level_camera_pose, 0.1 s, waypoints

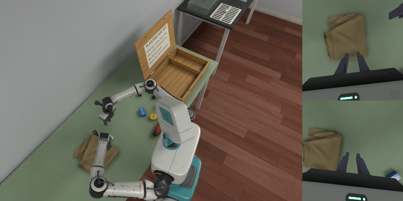R -322 1481 855, -16 99 0, 53 9 84, 30. L -313 1481 632, -15 98 12, 54 -2 84, 33. Base. Camera 1621, 0 81 58, 100 0 0
R420870464484599500553509584030 L422870408485598512554498584033 B500500500

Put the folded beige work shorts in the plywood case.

R413872460486599502553506584047 L425872411482598509553503585046
